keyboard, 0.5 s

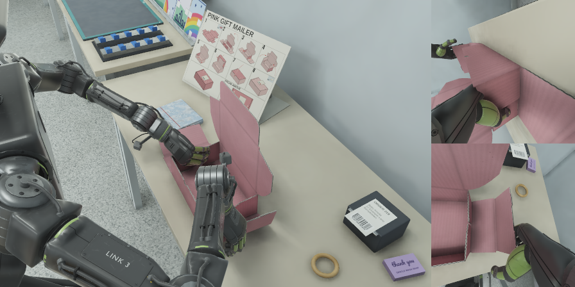R -1 843 609, -44 89 15, 87 46 -18, 56, tips 15 11 125, 21 82 126, 4 82 126, -13 82 122, -27 85 109. L -47 891 945, 75 53 39, -33 -21 92, 0, tips 18 -40 124, 25 -54 127, 5 -50 124, -12 -49 120, -28 -49 109. Base. Camera 1733, 0 66 75, 100 1 0

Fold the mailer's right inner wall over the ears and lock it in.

R> a6 r9 w11 i1 q25 l29 x1 index 1 1 -1
